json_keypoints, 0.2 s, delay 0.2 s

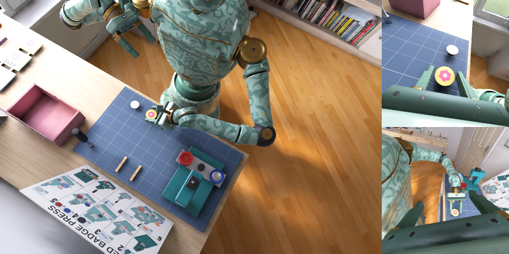R 335 -95 1140, 11 87 -48, 93 8 36, 110. L 451 -12 877, 8 -79 -61, -99 -11 1, 54. Base. Camera 760 278 1815, -34 -11 -93, -49 87 8
{"right": {"points": [321.4, -199.2, 1198.3, 274.6, -100.1, 1116.9, 395.3, -89.6, 1164.0]}, "left": {"points": [441.9, 83.0, 950.0, 414.3, -15.9, 877.8, 487.8, -8.1, 876.8]}, "base": [0.0, 0.0, 0.000]}

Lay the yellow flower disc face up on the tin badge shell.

{"right": {"points": [321.2, -198.9, 1198.3, 274.4, -99.8, 1116.9, 395.1, -89.4, 1164.1]}, "left": {"points": [441.6, 83.5, 949.6, 416.3, -15.2, 877.4, 485.2, -7.9, 876.5]}}
